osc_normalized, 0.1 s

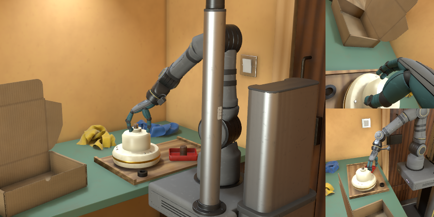R 415 40 164, 0 0 -100, 78 62 0, 50, tips 13 8 105, 20 71 105, 5 70 105. Base. Camera -790 904 617, 75 -61 -25, -63 -78 0

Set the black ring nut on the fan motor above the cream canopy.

[-0.057, 0.033, -0.072, -0.003, -0.005, 0.116, -0.25, 0.000, 0.000, 0.000, 0.000, 0.000, 0.000, 0.000, 0.000, 0.000, 0.000, 0.000, 0.000]
